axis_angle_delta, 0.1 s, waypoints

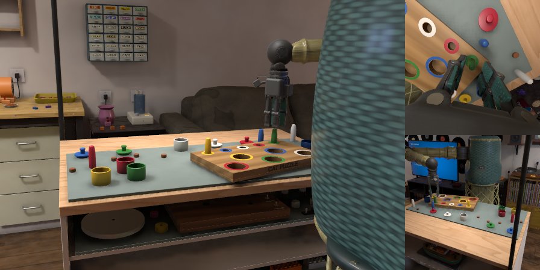R 629 -333 113, 1 0 -100, 28 -96 0, 36. Camera -240 675 380, 76 -61 -24, -62 -79 2

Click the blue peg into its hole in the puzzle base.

position: 4.1 0.3 1.8; rotation: -0.88 0.25 -0.41 0.2
